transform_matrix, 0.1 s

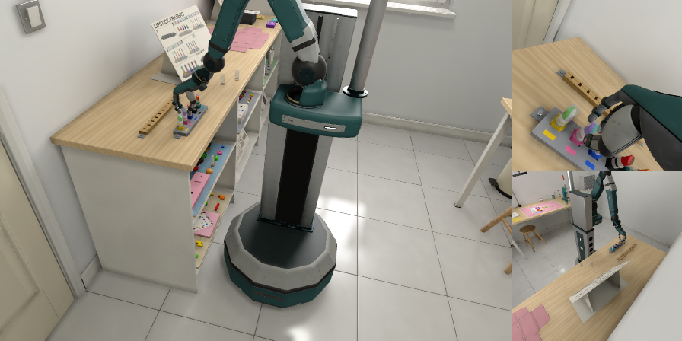R 67 -444 870, 1 -1 -100, -3 -100 1, 16, tips 14 31 123, 24 65 125, 0 59 124. Base. Camera 1166 61 1526, -77 -15 -62, -23 97 6
matrix: 1.000 -0.029 0.007 0.067 -0.029 -1.000 -0.013 -0.444 0.007 0.013 -1.000 0.870; gripper: 0.016; thumb: 0.014 0.031 0.123; index: 0.024 0.065 0.125; middle: 0.000 0.059 0.124
base: 0.000 0.000 0.000

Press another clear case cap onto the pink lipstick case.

matrix: 1.000 -0.028 0.007 0.067 -0.028 -1.000 -0.014 -0.444 0.007 0.013 -1.000 0.889; gripper: 0.035; thumb: 0.014 0.022 0.124; index: 0.024 0.072 0.125; middle: 0.003 0.071 0.125
